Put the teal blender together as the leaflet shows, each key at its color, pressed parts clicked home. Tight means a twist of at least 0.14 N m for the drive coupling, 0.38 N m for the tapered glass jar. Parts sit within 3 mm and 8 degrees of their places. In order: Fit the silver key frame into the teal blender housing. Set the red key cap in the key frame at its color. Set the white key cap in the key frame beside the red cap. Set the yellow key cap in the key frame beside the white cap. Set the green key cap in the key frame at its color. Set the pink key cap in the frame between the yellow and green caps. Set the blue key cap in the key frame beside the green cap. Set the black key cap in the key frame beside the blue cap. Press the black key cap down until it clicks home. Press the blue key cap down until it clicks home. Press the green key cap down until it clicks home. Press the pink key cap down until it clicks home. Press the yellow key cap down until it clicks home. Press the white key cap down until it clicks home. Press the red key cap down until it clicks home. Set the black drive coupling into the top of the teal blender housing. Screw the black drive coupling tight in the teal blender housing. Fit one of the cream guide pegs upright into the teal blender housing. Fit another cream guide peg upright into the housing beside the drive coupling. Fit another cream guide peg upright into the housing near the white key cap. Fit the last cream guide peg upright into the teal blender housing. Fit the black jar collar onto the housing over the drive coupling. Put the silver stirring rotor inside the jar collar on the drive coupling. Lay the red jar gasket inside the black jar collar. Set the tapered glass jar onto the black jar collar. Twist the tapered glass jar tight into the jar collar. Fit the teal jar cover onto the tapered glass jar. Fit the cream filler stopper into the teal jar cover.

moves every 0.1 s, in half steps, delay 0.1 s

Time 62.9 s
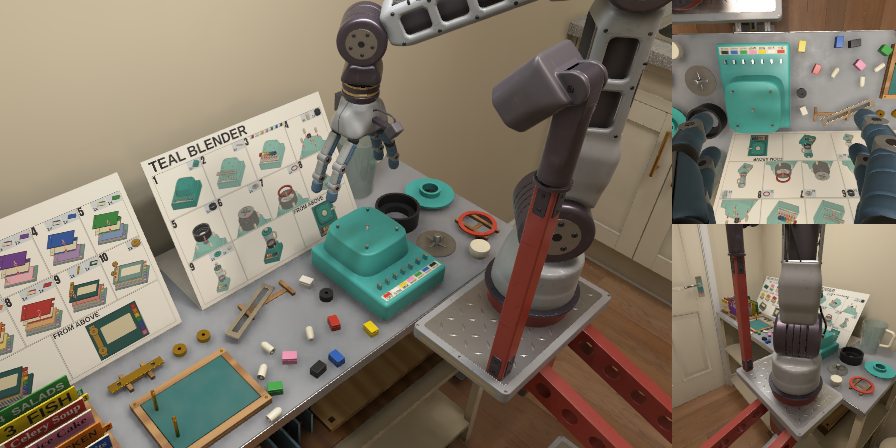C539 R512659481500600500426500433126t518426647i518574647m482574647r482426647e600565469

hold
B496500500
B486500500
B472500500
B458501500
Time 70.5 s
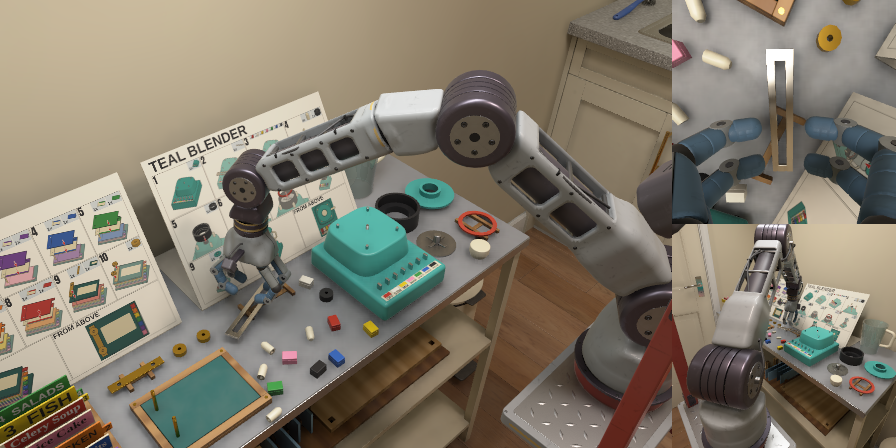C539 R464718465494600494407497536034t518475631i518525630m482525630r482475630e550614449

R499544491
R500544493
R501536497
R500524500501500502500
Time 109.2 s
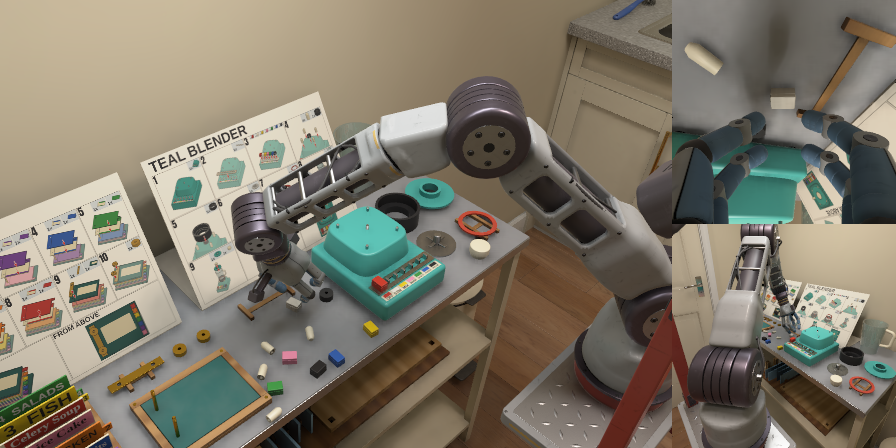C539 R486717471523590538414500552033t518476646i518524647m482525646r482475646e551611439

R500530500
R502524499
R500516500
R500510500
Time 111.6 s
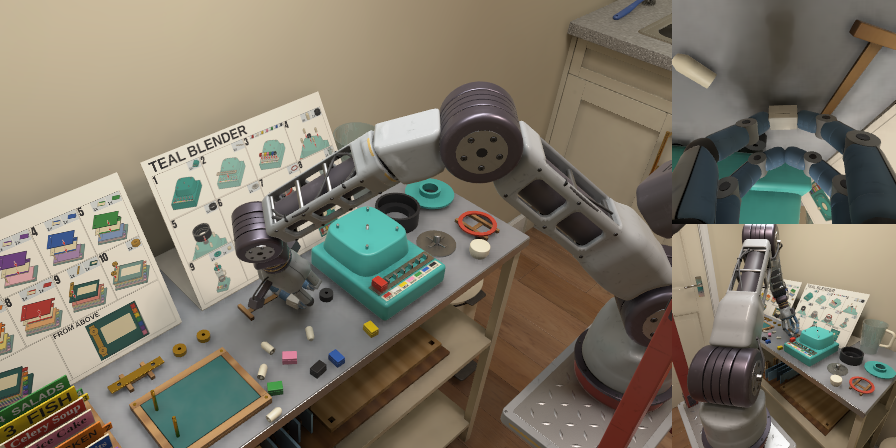C539 R487720471524590538416500554020t518482646i518518646m482507642r482495642e549613439

R574432502508512509500t500512496i500482494
R589434502511514512500t500511496i500483494m500497499r500503499
R594440503512516514500
R599446502512518514500i500484494r500502499
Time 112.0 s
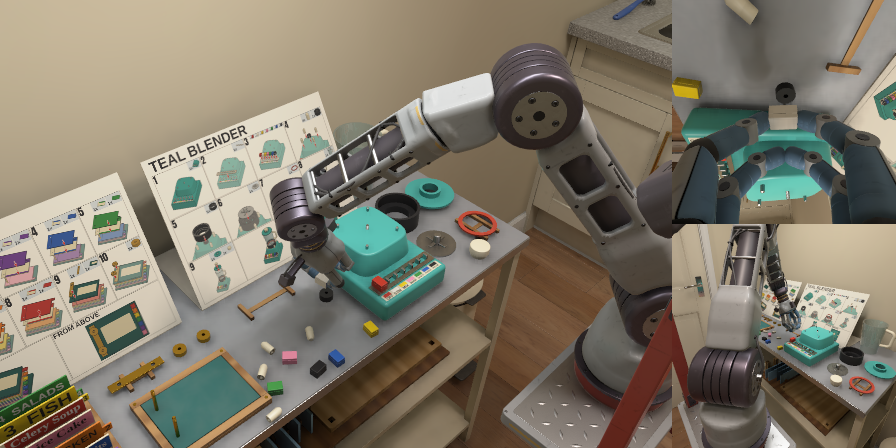C539 R503706472520589542421489561020t518481646i518518646m482507642r482494642e564598437

R600454504512518514500t500511496m500498499
R603466504512518514500t500510496i500485494r500502499
R590488503511514512500
R569514501507510507500i500485495r500501499
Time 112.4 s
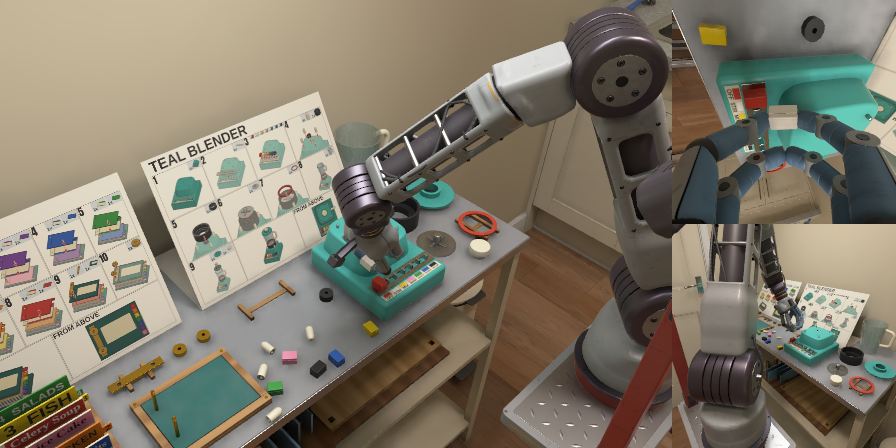C539 R527698473515586548433474569021t518481646i518518646m482507642r482494643e589583435

R544528501505508504500r500502499
R521528502t500511496i500484494m500497499r500503498
R506518501t500512496i500483494m500496499
R502508499r500504498
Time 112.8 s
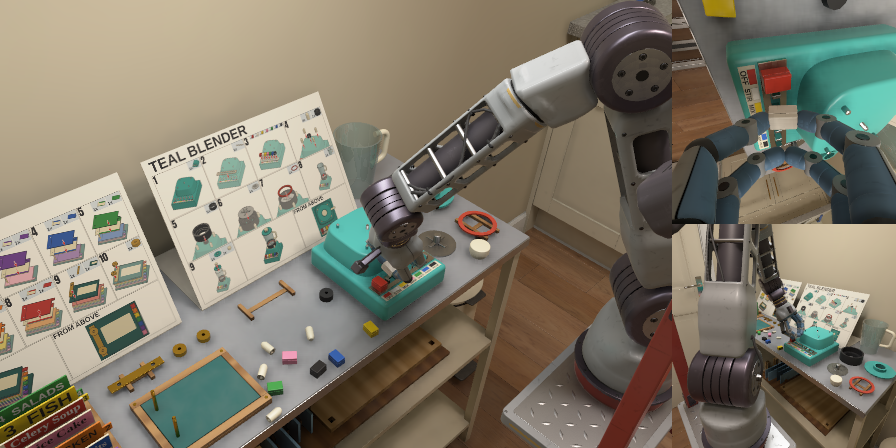C539 R533703474515585550435471571021t518481646i518518647m482507642r482494642e590583435

hold
hold
Rt500511496i500484494m500498499r500502499
R498502501499500503500t500510497i500485495m500499500r500501500
R498506501497500507500t500509497i500486495
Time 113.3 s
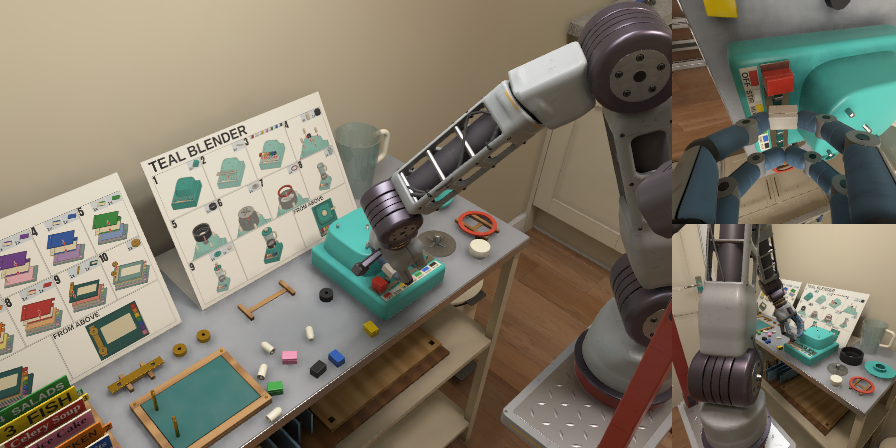C539 R533703473515586549436471571021t518482646i518518647m482507643r482493642e590583435

R500508500494500509500m500500499
R502510499493500507500i500487496m500500499r500501500
R502510499496500505500t500508497i500488496m500501500r500499500
R500510500
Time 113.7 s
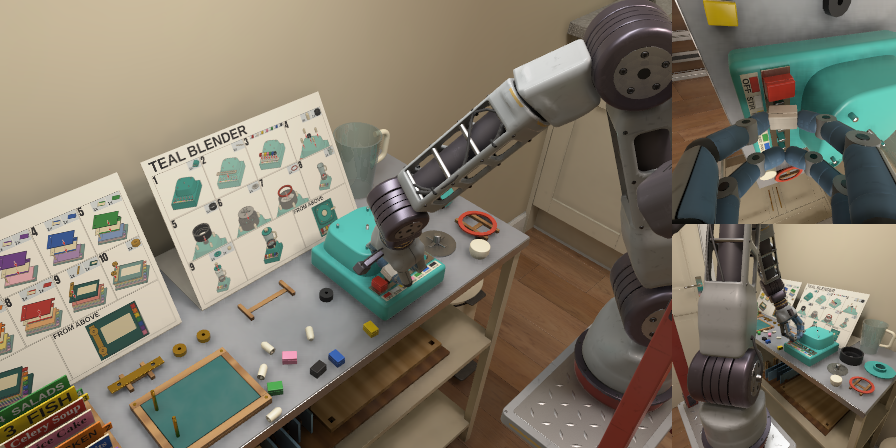C539 R533705473511588546437470572021t518481647i518518647m482508643r482493643e591583435

R500510500t500509497i500487496r500501500
R498510501i500486495m500499499r500502499
R500510500t500510496i500485495m500498499r500503499
R500508500i500486495r500502499
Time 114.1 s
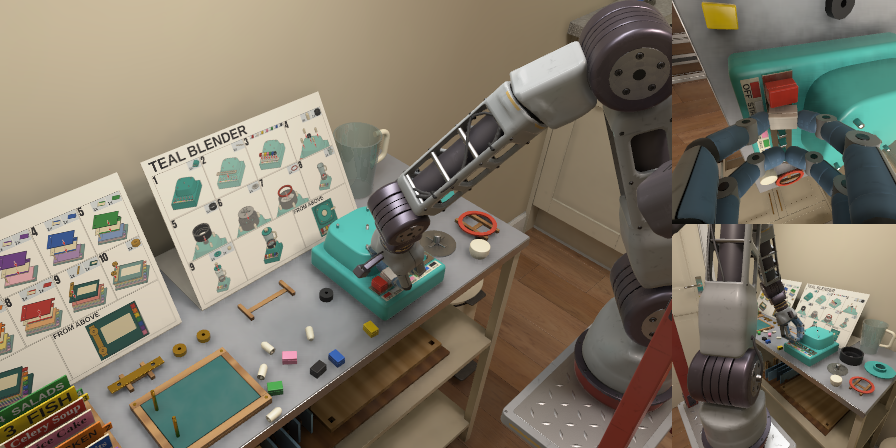C539 R532707473510588546437470572021t518481647i518518647m482508642r482493643e590583436

R500508500
R501508502
hold
Ri500485494m500498499r500502499
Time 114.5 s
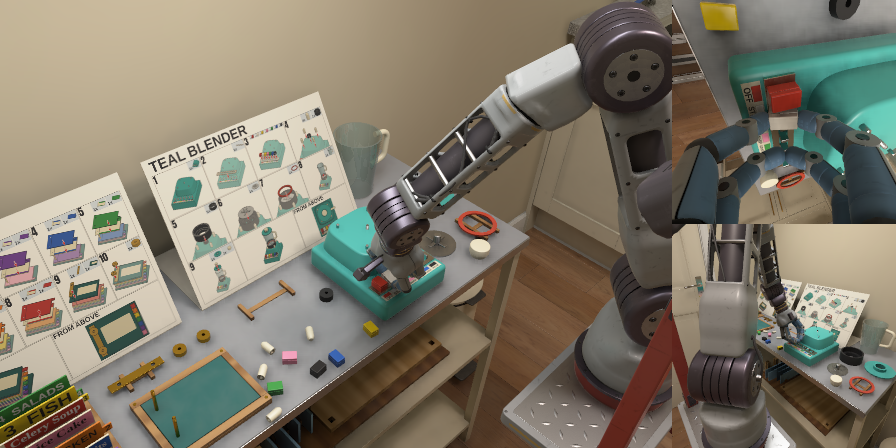C539 R533709474510588546437470572021t518482646i518518647m482508642r482494642e589584436

Rt501510496i500484494m500497499
hold
Rt500511496r500503499
Rt500506498i500492497m500499499r500502499
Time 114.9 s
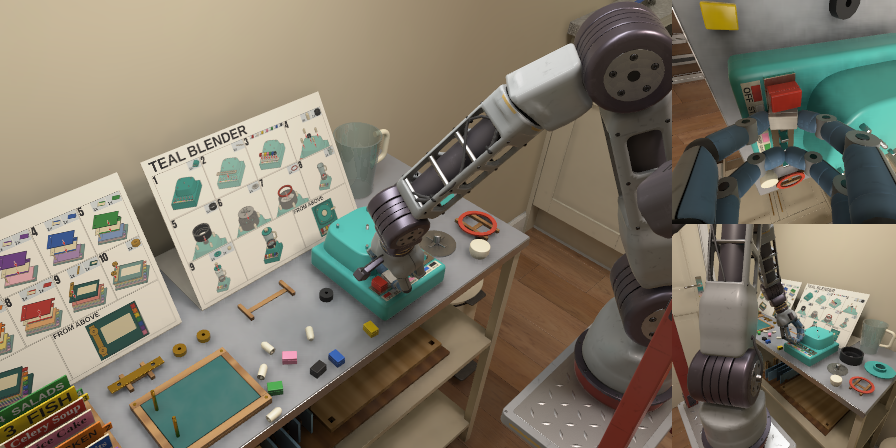C539 R533709474510588546437470572021t519481646i518518647m482507642r482494642e589584436

Rt499500500i500499500m500501500r500501500
Rt500499500i500501500r500499500
Rm500501500
Rt500499500i500501500m500501500r500498500
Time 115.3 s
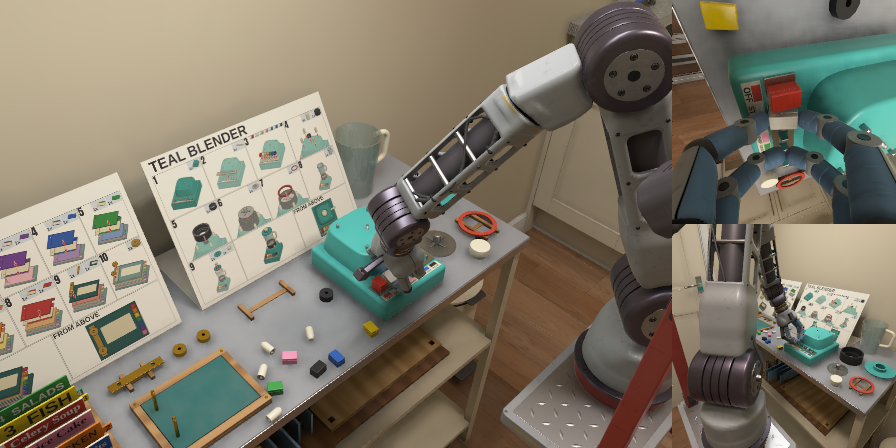C539 R533709474510588546437470572024t518480647i518520647m482508642r482493643e589584436

Rt500499500m500502500r500498500
Rt500495500i500505500m500506501r500494501
Rt500495500m500511503r500488503
Rt500497500i500503500m500511503r500487503
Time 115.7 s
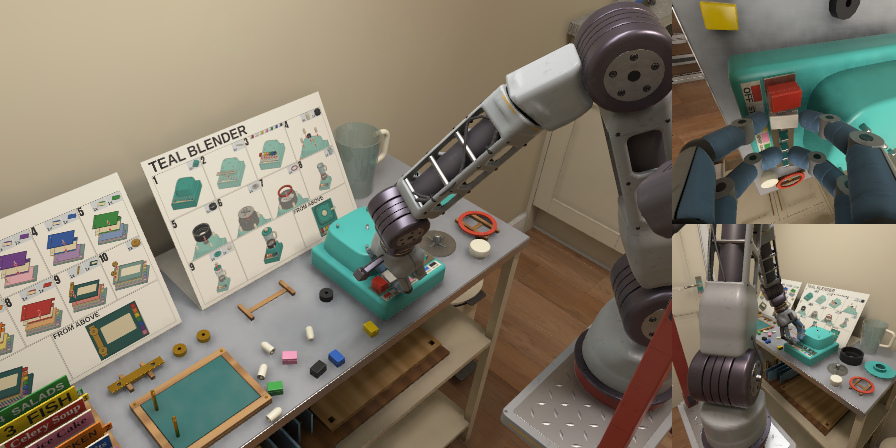C539 R533709474510588546437470572030t518477647i518523647m482512643r482489643e589584436

Rm500509503r500490503
R501492497m500506502r500494502
R504476492499498498500
R500468486493480493500m500502500r500498500
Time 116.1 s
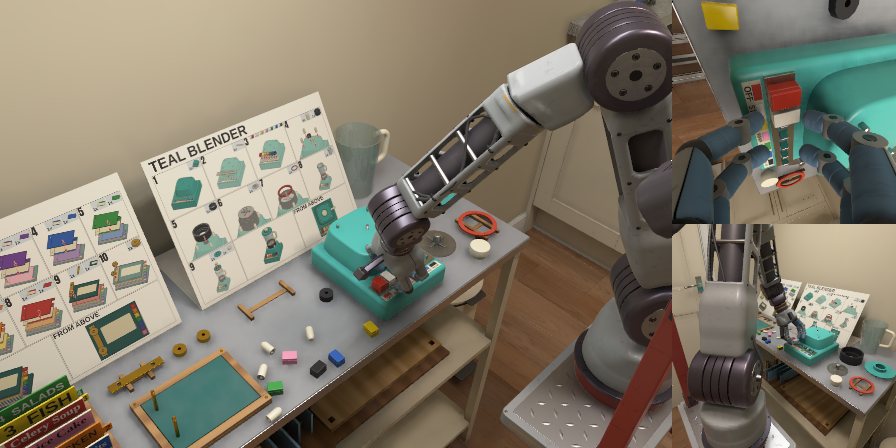C539 R533706473510588546437470571034t518475647i518525647m482523647r482477647e591583435

R491472477485452481500
R482478471479428473500
R479486470478416472500
R479492473476412473500
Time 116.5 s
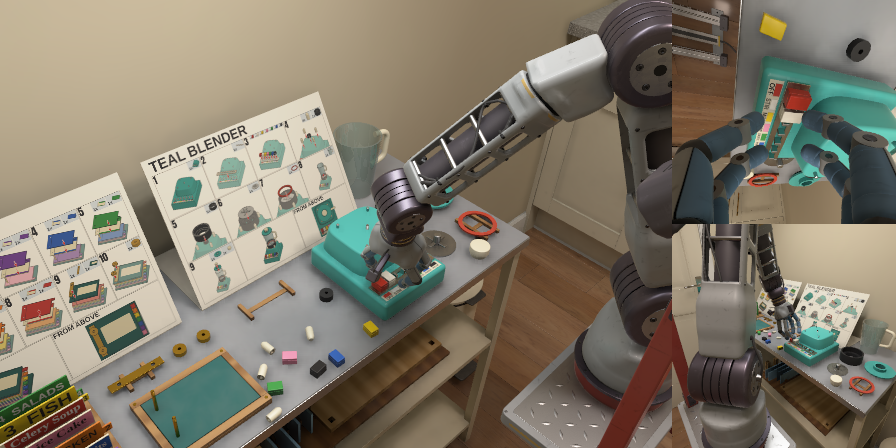C539 R530702467506593537407491536034t518475647i518525647m482524646r482476646e596581435

R480496475477412474500
R481498476480410478500
R482502478480408482500
R484504480483408485500
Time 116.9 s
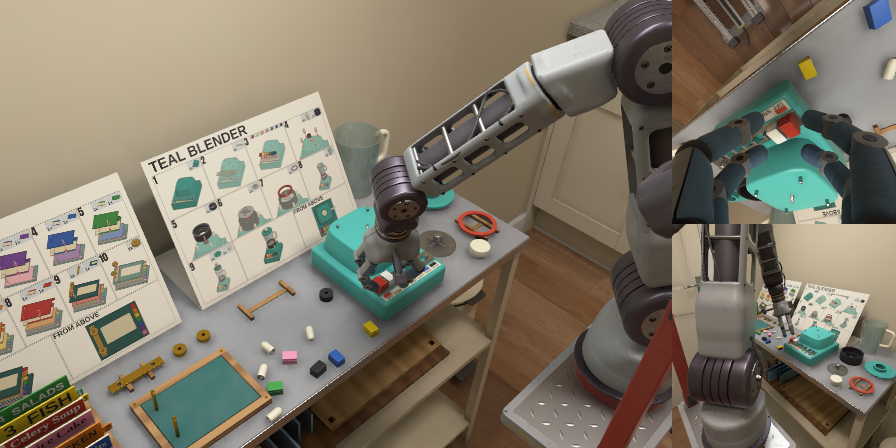C539 R526701462502596526402507479034t518475647i518525647m482524646r482476646e597581435

R484506480482408488500
R484508480483406490500
R485510481485406493500
R485512481489408498500
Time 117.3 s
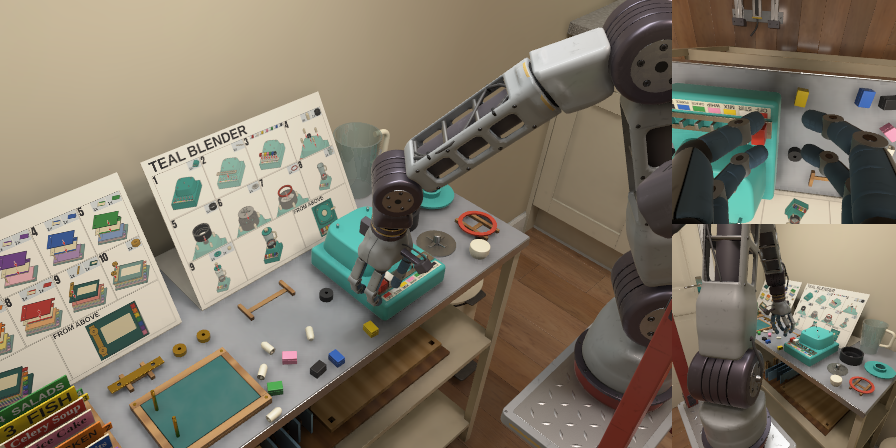C539 R522703456496599511446507416034t518475647i518525647m482524646r482476646e596581437

R486516483488410501500
R489520484490410502500
R488522486492412506500
R490526490493414507500
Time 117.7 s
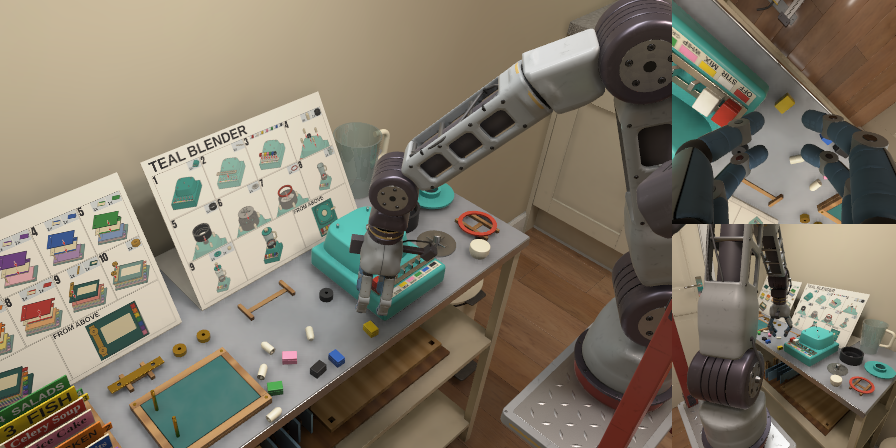C539 R519706453491600501501501400034t518475647i518525647m482524646r482476646e594581438

R493530490494418509500
R495530493495428511500
R498528497497442509500
R500522500498458508500
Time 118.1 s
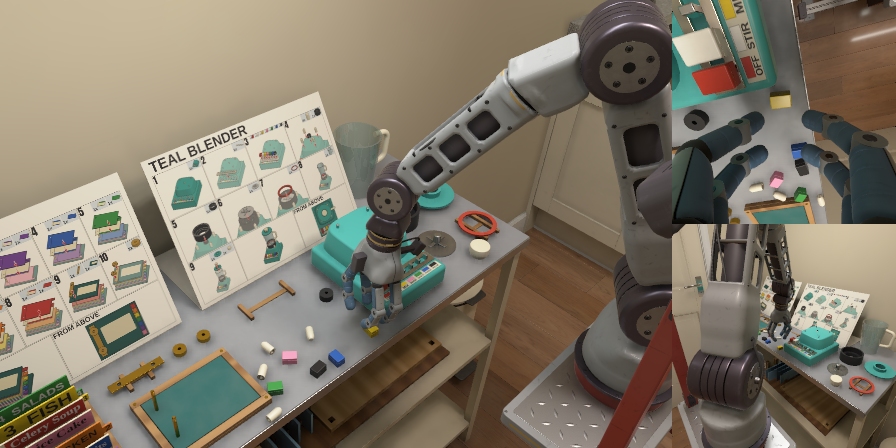C539 R518713451487598489558499419034t518475647i518525647m482524646r482476646e589584441

R500514500499474506500
R500510500499488503500
hold
R500500500500498500500
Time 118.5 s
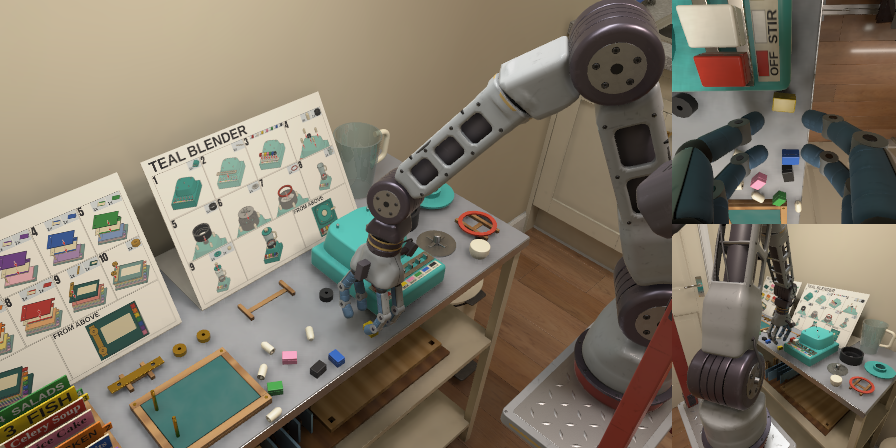C539 R518716451485598487568500426034t518475647i518525647m482524646r482476646e588585442

hold
hold
R499506498
R499514498500502500500
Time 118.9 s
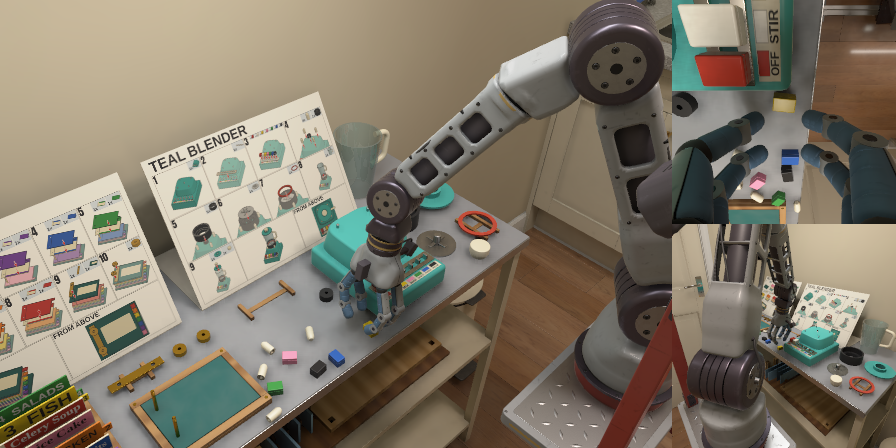C539 R517716451485598487568500427034t518475647i518525647m482524646r482476646e587585442

R499524498
R499530498
R499532498
R500526500
